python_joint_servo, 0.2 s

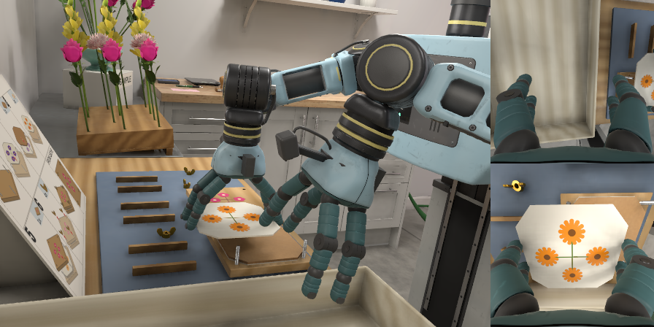R joints 70 16 -73 94 -110 101 72, 449 -9 82, 2 0 -100, -100 0 -2, 112, tips 19 -76 125, 19 75 125, -19 75 125, -19 -76 125. L joints 57 67 -51 127 -105 88 -35, 447 225 147, 30 -12 -94, -1 -99 13, 112, tips 19 66 131, 19 -66 131, -19 -66 131, -19 66 131. Torso joints 648. Base. Camera 674 623 376, -34 -90 -28, -94 33 9
right.servo_j([1.222, 0.284, -1.276, 1.632, -1.918, 1.769, 1.260])
right.gripper.move(0.112)
right.move_thumb(0.019, -0.076, 0.125)
right.move_index(0.019, 0.075, 0.125)
right.move_middle(-0.019, 0.075, 0.125)
right.move_ring(-0.019, -0.076, 0.125)
left.servo_j([1.000, 1.163, -0.882, 2.225, -1.836, 1.543, -0.611])
left.gripper.move(0.112)
left.move_thumb(0.019, 0.066, 0.131)
left.move_index(0.019, -0.066, 0.131)
left.move_middle(-0.019, -0.066, 0.131)
left.move_ring(-0.019, 0.066, 0.131)
torso.move(0.648)
base.move(0.000, 0.000, 0.000)

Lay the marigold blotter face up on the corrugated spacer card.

right.servo_j([1.216, 0.328, -1.331, 1.800, -1.878, 1.759, 1.399])
right.move_thumb(0.019, -0.074, 0.126)
right.move_index(0.019, 0.072, 0.128)
right.move_middle(-0.019, 0.072, 0.127)
right.move_ring(-0.019, -0.072, 0.127)
left.servo_j([1.001, 1.162, -0.883, 2.224, -1.837, 1.544, -0.611])
